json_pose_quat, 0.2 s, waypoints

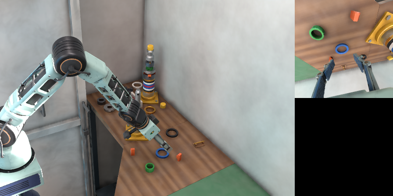R 603 -113 69, 57 -1 -82, 0 100 -1, 75. Base. Camera -77 -1026 1092, 45 69 -57, 85 -52 4
{"arm": {"position": [0.603, -0.113, 0.069], "rotation": [0.300, 0.000, 0.954, -0.004], "gripper": 0.075}, "base": [0.000, 0.000, 0.000]}

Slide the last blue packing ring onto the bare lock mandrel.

{"arm": {"position": [0.604, -0.113, 0.052], "rotation": [0.299, 0.000, 0.954, -0.004]}}
